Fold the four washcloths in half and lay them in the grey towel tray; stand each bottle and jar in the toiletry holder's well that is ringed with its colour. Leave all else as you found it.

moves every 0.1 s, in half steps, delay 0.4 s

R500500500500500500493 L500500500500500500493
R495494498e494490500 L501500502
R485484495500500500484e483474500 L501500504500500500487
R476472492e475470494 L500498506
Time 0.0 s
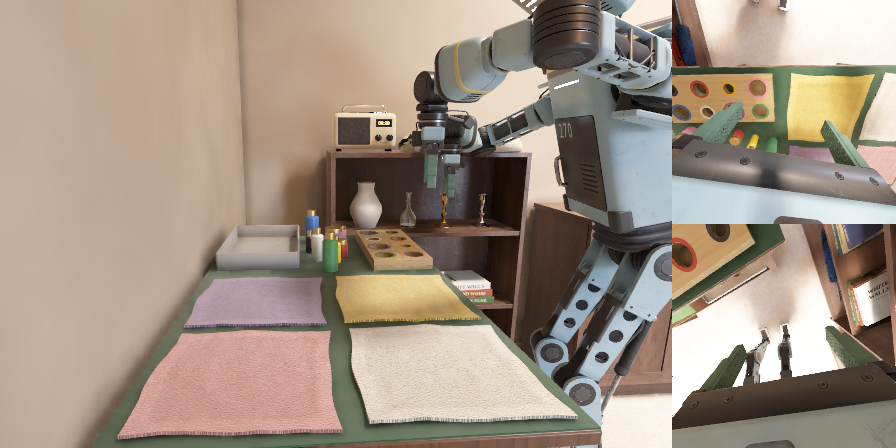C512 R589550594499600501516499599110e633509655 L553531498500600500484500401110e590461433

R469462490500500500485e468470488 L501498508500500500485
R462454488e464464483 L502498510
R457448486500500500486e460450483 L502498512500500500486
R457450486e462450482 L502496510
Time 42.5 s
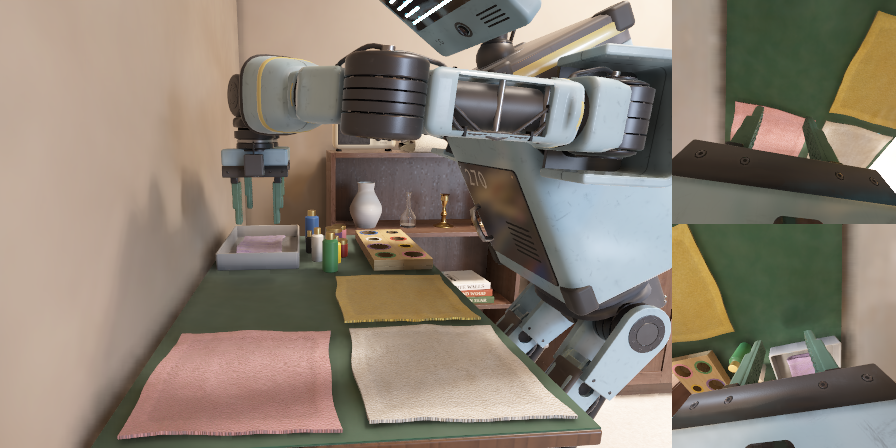C512 R459542480500600500400500490056e501473542 L463542434500600500600500509055e512492376

B500508500
B500508500
B500509500
B500509500
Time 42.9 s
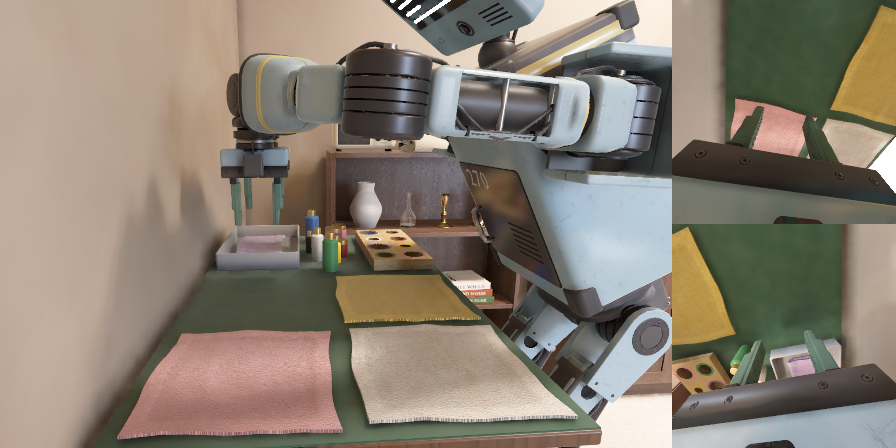C512 R459542477500600500401500490056e502473539 L463542432500600500600500509055e512492373

B500510500
B500510500
B500511500
B500511500
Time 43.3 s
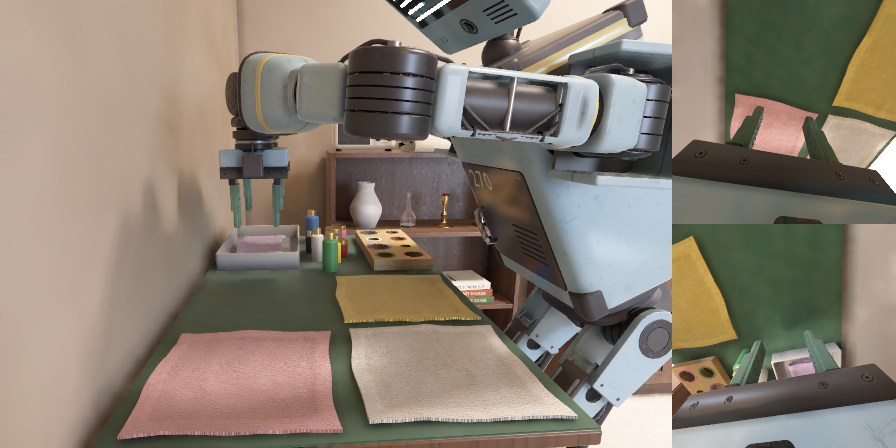C512 R459542473500600500401500490056e502473535 L464542428500600500600500509055e513492369

B500511500
B500510501
B500510501
B499510500
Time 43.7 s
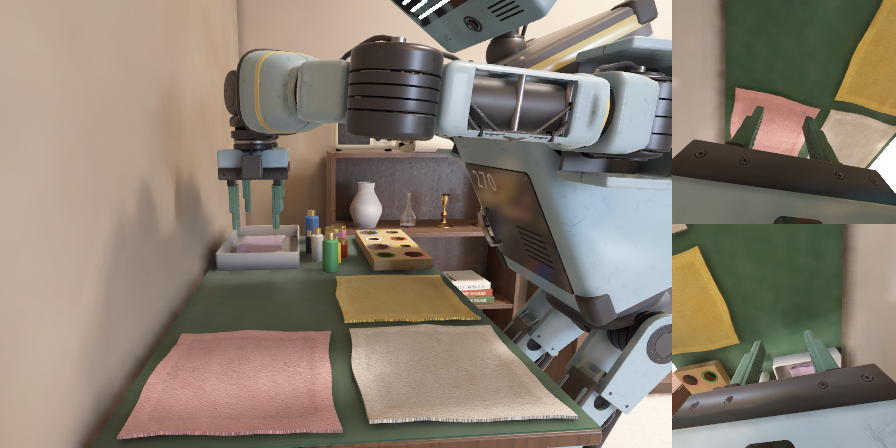C512 R460542469500600500401500490056e503473530 L464542423500600500600500509055e513492364

B499511500
B500510500
B500510500
B500509500
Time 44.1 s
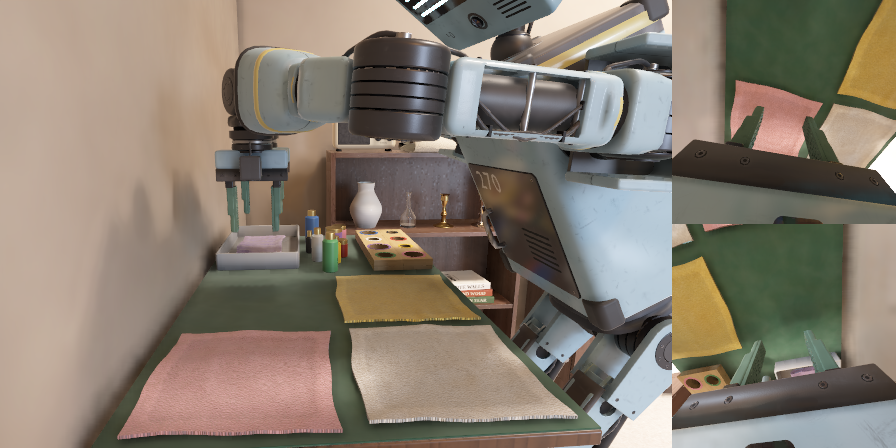C512 R460542464500600500401500490056e503473526 L465542419500600500600500509055e514492360

B500509500
B500508500
B500507500
B500506500
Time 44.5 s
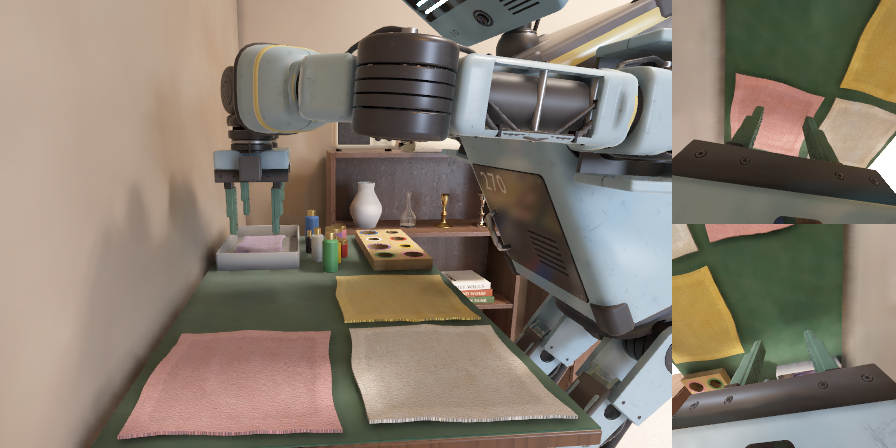C512 R461542460500600500401500490056e504473521 L465542414500600500600500509055e514492355

B500506500
B500505500
B500504500
B500503500
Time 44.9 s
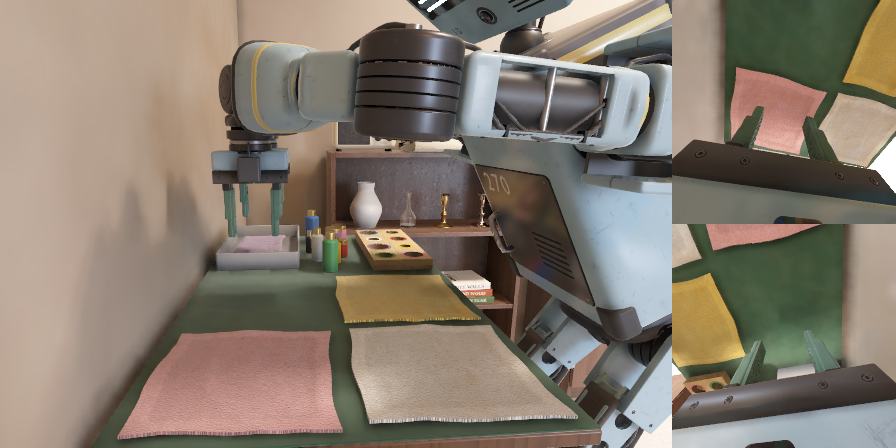C512 R461542456500600500401500490056e504473518 L466542411500600500600500509055e514492352

B500502500
hold
B500501500
hold
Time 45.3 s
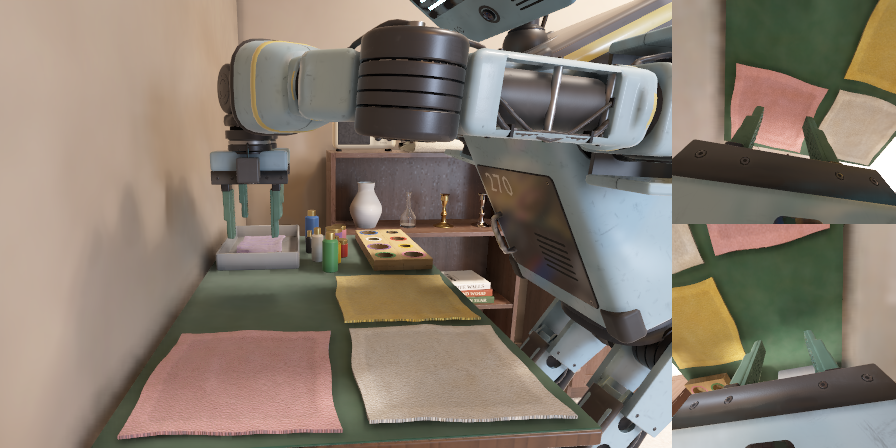C512 R461542454500600500401500490056e504473516 L466542409500600500600500509055e515492350

hold
hold
hold
hold
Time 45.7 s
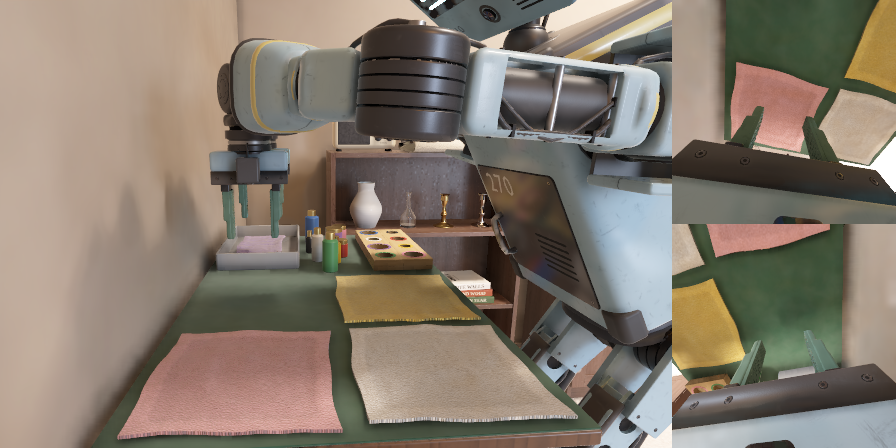C512 R461542454500600500401500490056e504473516 L466541408500600500600500509055e515492350

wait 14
R500508489 L500508489
R502516476 L500516477
R502524463 L501524461
R503528454 L500530453
R503534448 L502536446
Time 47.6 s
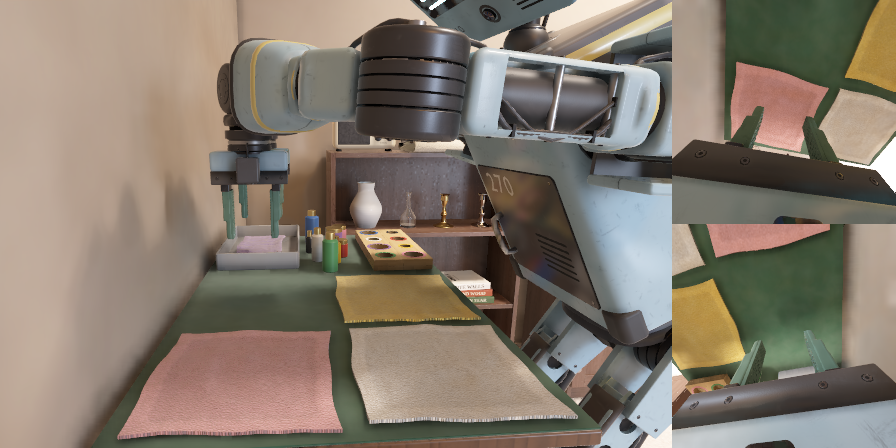C512 R461542454500600500401500490056e504474515 L466542408500600500600500509055e515492349

R502538442e491520446 L501538442
R504538439e494518443 L502538440
R504538439500502500500 L502538440
R504538441 L502538440
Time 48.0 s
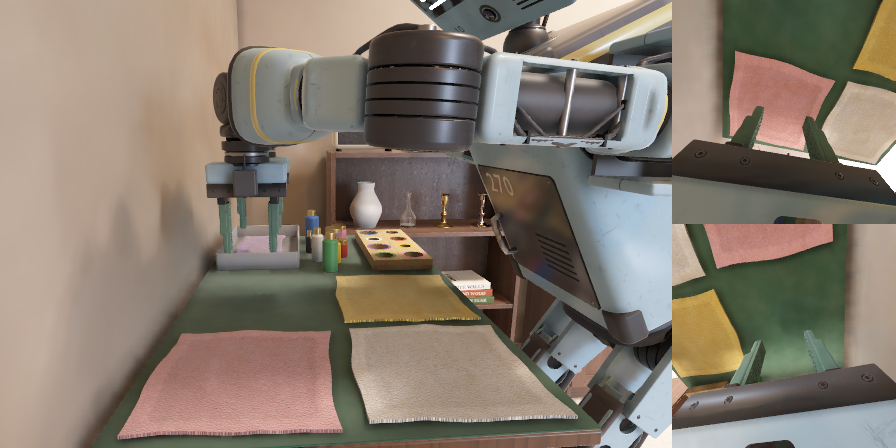C512 R462547445500600501401500490056e502478507 L466547399500600500600500509055e518495341

R504540441 L502542440
R502538442499500503500 L500538441
R502538442 L502538440
R502538442 L502538440501502502500
